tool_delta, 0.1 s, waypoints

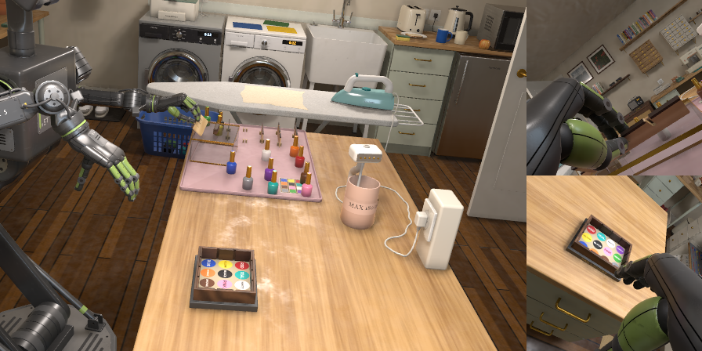R -277 568 1108, 1 100 0, 100 -1 -3, 96, tips 15 -12 123, 21 106 124, 4 106 125, -13 107 122, -28 104 102. L -163 661 1874, 80 59 -4, -59 81 3, 0, tips 15 -39 124, 24 -53 125, 6 -53 126, -10 -40 62, -21 -39 56. Base. Camera 1626, 4 41 91, 99 -11 0

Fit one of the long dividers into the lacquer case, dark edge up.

R500500500500500501500t500500500 L499483487487500500500t501489496i499505498m500507497r500499496l500499497 B500500500
